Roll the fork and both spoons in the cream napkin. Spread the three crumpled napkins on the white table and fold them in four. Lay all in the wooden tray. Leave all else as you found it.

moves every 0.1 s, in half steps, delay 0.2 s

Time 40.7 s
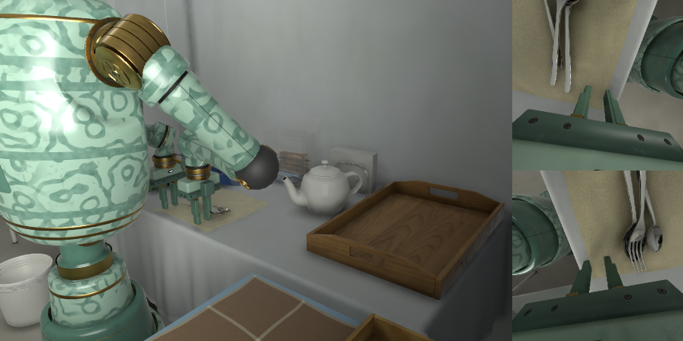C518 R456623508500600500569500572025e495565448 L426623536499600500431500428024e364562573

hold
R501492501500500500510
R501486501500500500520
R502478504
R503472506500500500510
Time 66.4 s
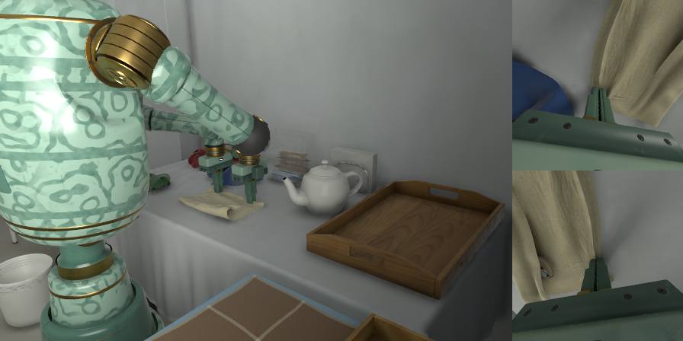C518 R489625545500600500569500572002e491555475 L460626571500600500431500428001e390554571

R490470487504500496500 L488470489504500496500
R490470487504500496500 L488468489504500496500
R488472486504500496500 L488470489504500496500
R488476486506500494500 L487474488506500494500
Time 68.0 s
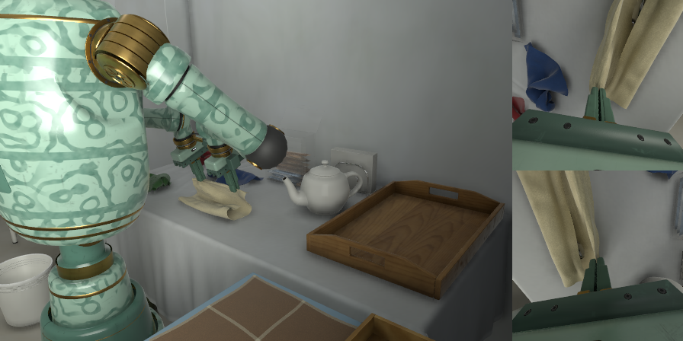C518 R478610532522595523565468568002e500558457 L448610559523595523434533432001e371554578

R478500476511500488500 L477502475511500488500
R481500479510500490500 L478502479511500491500
R485500483507500493500 L485500483508500494500
R490500490504500496500 L491500489506500497500
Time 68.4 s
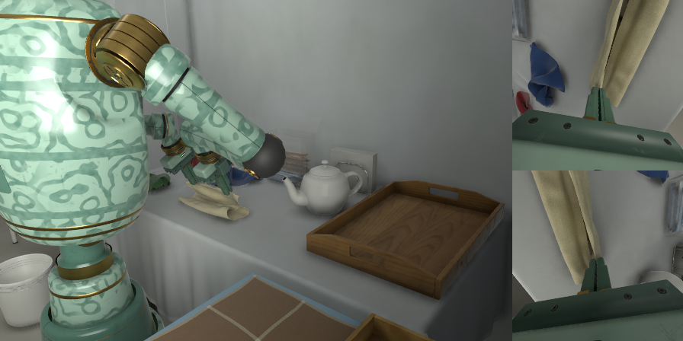C518 R473610527530590531562457565002e499561452 L443611553530590531438543435001e366558576

R494500494 L496500496
R499500499501500499500 L499500499501500499500
hold
hold
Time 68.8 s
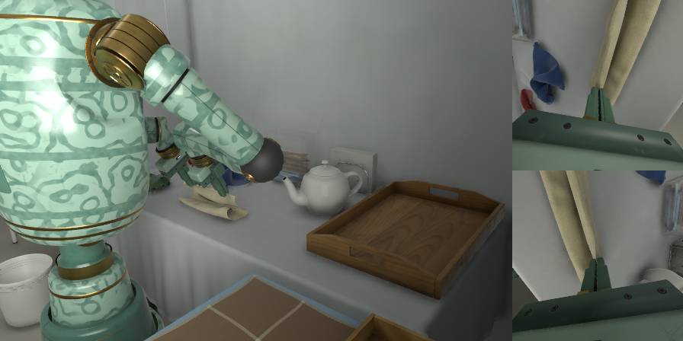C518 R471610526532589534561454564002e497562450 L442611552532588534439547436001e365560575

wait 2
R499500499 L497500497
R497502494501500499500 L496502496
R494504492 L493506493501500499500
R490506490503500497500 L491506492503500497500
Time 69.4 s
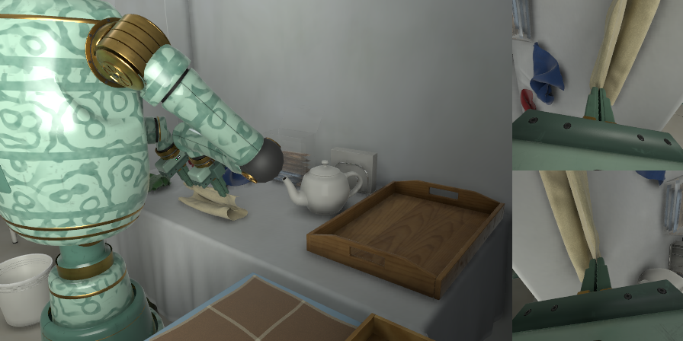C518 R471610525532588534561453564002e497563450 L441611551533588534439547436001e364560574

R488506489 L488508489503500497500
R486508486503500497500 L487510488503500497500
R487510485504500496500 L486510486504500496500
R487510485504500496500 L486510486
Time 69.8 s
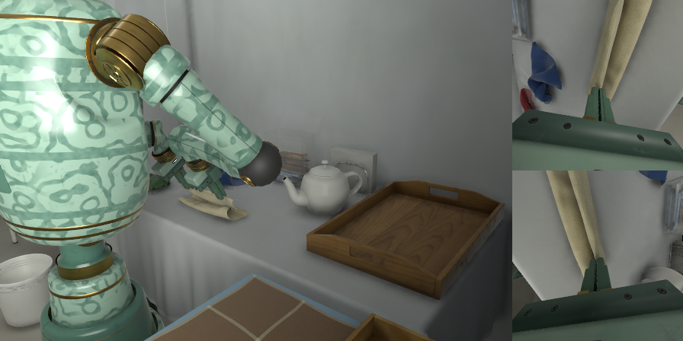C518 R469611523534587535560451563002e496564449 L439613549534587535440549437001e363561574

R487510485503500497500 L486510486506500497500
R486508486503500497500 L486510486
R487508488504500496500 L487510488503500497500
R488506489 L490508490503500497500
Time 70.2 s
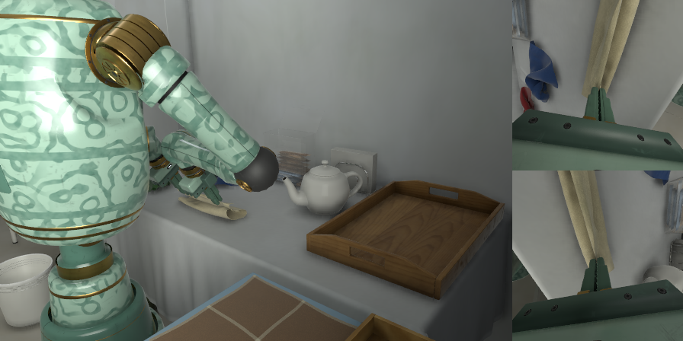C518 R466613520536586538559448562002e495566446 L437615546536585538441552439001e361563572

R494504492 L493506493
R497502494501502499500 L494504494
hold
R499500499
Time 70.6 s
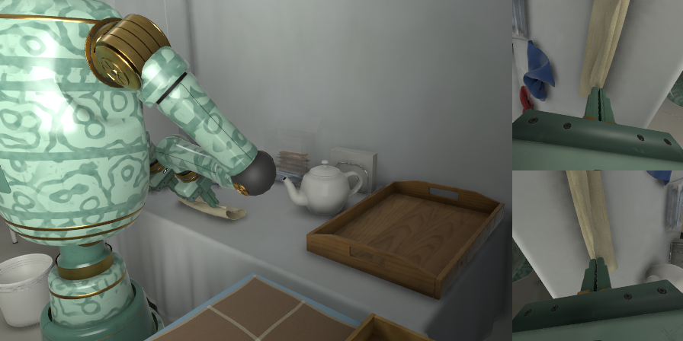C518 R464615518537584539558446561002e493567445 L435617544538584539442554440001e359565570

hold
hold
hold
hold
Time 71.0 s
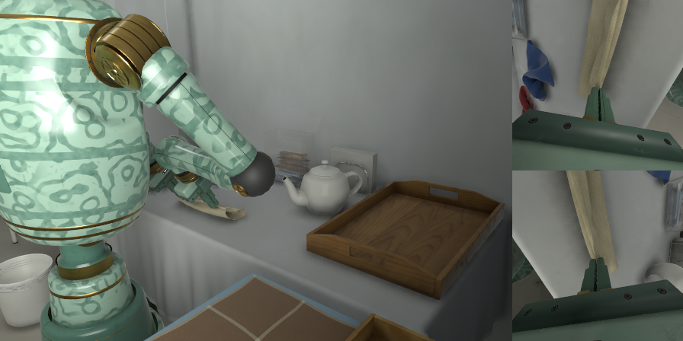C518 R464615518538584539558446560002e493568445 L434617544538584539442554440001e359565570

hold
hold
R499502499 L499500499501498499500
hold
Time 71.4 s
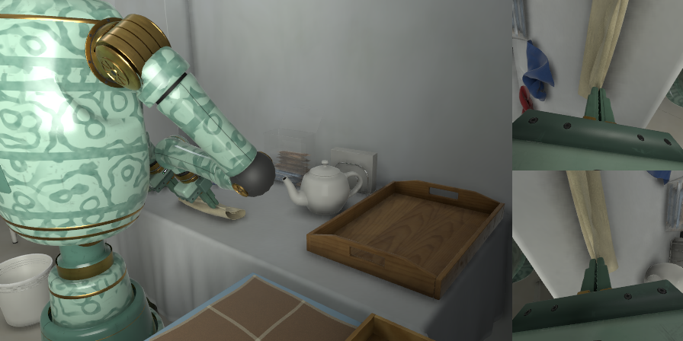C518 R464615518538584539558446560002e493568444 L434617544538584539442554440001e359565570

R496504496501500499500 L497504497501500499500
R496506493503500497500 L496506496503500497500
R496508493504500496500 L494508494503500497500
R493508493 L493508493503500497500
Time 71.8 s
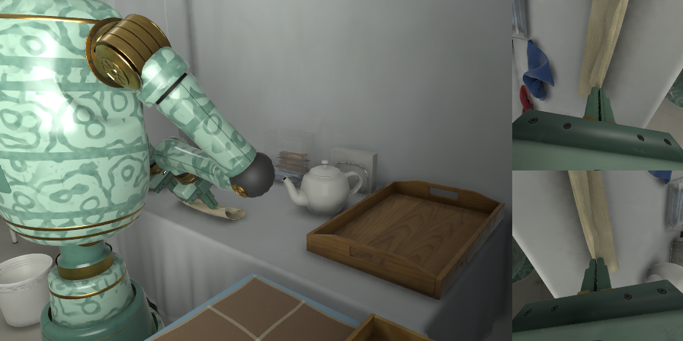C518 R464616518538584540558445560002e492568444 L434617544538583540442555440001e359565569

R493508493503500497500 L493508493506500497500
R493508493504500496500 L493508493506500497500
R493510490504500496500 L493508493503500497500
R493508493504500496500 L493508493503500497500
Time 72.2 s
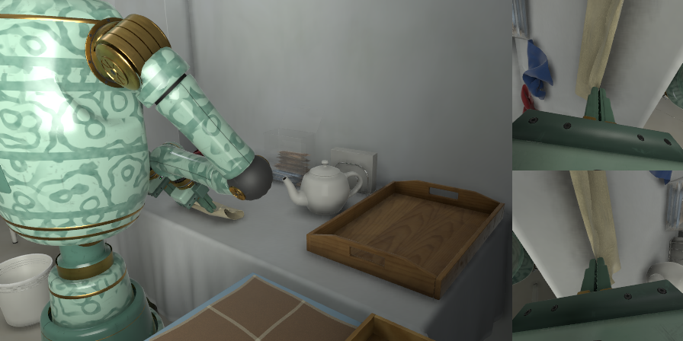C518 R462618516540582542557442559002e491569443 L433619543540581542444558441001e358566568

R494508494 L494508494503500497500
R494506494503500497500 L496508496503500497500
R497504494 L496506496
R498504496 L497502497501500499500
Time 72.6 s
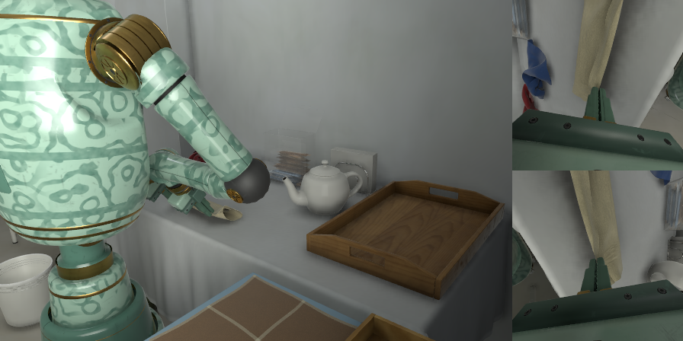C518 R461620515542580543555439557002e490570442 L432621541542580544445561443001e357567567

hold
L500500500
hold
hold
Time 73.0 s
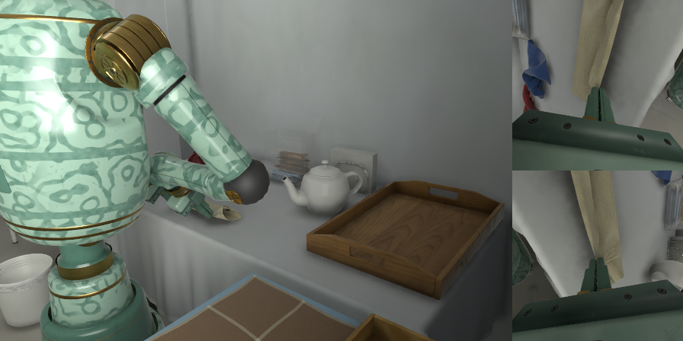C518 R461620514543579544555439557002e490571441 L431622541543579544445562443001e356568566

R500498500500500500510 L500498500500500500510
R500498500500500500507 L499498499500500500507
hold
hold
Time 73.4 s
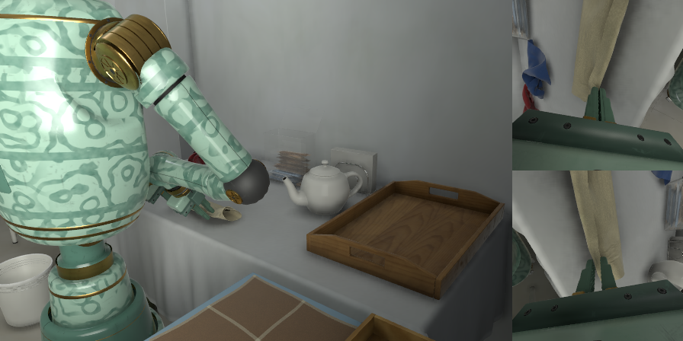C518 R461620514542579544555439557012e490570441 L431622541543579544445561443011e356568566

R499500499500500500507 L500500500500500500508
hold
R499498499500500500507 L499498499500500500508
R499498499
